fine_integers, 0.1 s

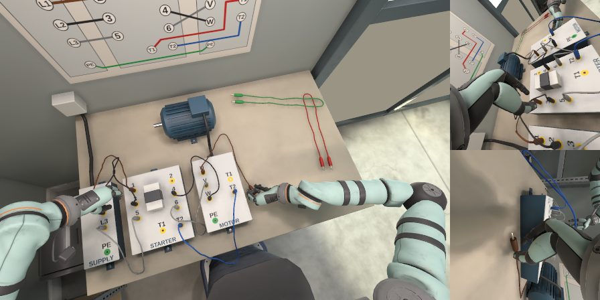R 412 -86 22, 62 18 -76, -28 96 0, 10, tips 13 23 105, 13 55 105, 5 36 63. L 459 318 178, 0 0 -100, -53 85 0, 10, tips 13 -23 104, 13 -55 106, 6 -37 62. Base. Camera 331 86 781, 30 -14 -94, -27 -96 6
41156,-8595,2185,-3430,24173,1284,962,1251,2348,10461,1291,5492,10513,513,3647,6253,45918,31829,17807,-8698,30188,-15,1028,1279,-2295,10436,1269,-5508,10550,556,-3658,6225,0,0,0

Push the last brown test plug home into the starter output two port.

41256,-8572,1241,-3363,24267,1174,966,1255,2321,10465,1269,5536,10518,507,3656,6238,45902,31836,17808,-8698,30188,-22,1016,1273,-2302,10435,1264,-5490,10550,553,-3664,6241,4,-1,1
